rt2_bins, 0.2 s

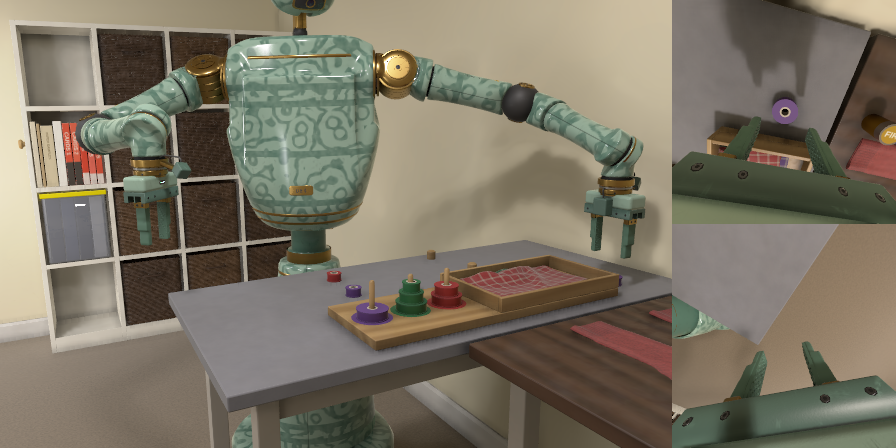R 457 -258 926, 0 -1 -100, 97 -25 0, 50. L 333 680 859, -1 0 -100, 89 46 -1, 63. Base. Camera 1509 147 1155, -98 -4 -20, -4 100 -2

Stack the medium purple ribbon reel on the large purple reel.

0 128 128 128 128 128 128 139 128 128 128 128 128 128 109 128 128 128
